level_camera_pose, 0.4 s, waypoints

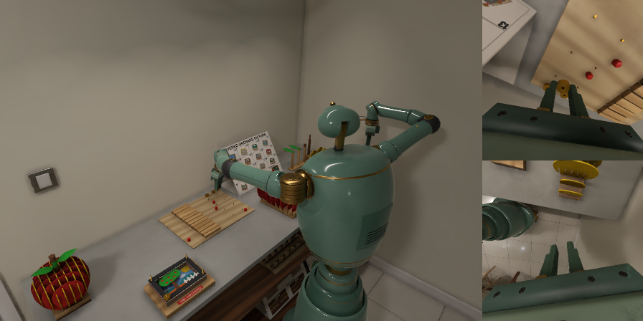R 713 663 1545, 0 100 0, 37 0 93, 18. L -155 873 1452, -16 98 7, -45 -1 -89, 24. Base. Camera 952, -1 44 90, 100 2 0
R678666636500600500537500593018 L461718613484598507455499411024 B500500500

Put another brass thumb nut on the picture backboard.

L456705598483598495525500403000
